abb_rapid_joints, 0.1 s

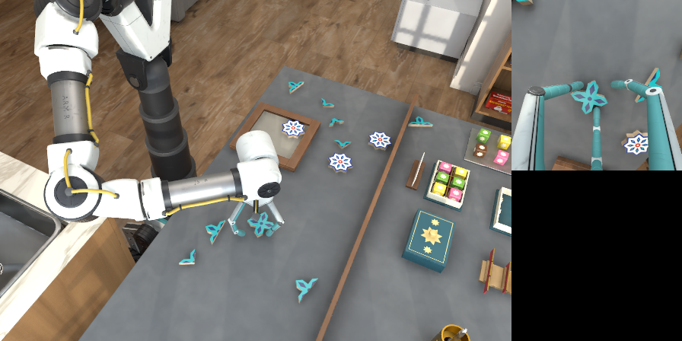R joints 41 49 -56 100 -121 89 45, 454 -213 12, 0 0 -100, -100 6 0, 63, tips 0 -37 199, 33 19 200, -33 19 199. Torso joints 481. Base. Camera 726 -734 967, -29 56 -78, 89 47 0
MoveAbsJ [41.3,48.8,-56.1,99.8,-120.7,89.3,45.1], vmax, fine, tool0;
g_MoveTo 63.1;
Set_thumb [0.0,-37.0,199.4];
Set_index [33.5,19.2,199.6];
Set_middle [-33.2,19.0,199.4];
Set_torso [481.4];
Set_base [0.0,0.0,0.0];

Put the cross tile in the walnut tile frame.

MoveAbsJ [41.3,49.0,-56.0,100.5,-120.7,89.5,45.5], vmax, fine, tool0;
g_MoveTo 55.1;
Set_thumb [0.0,-32.3,199.4];
Set_index [29.1,16.9,199.5];
Set_middle [-29.2,16.6,199.4];
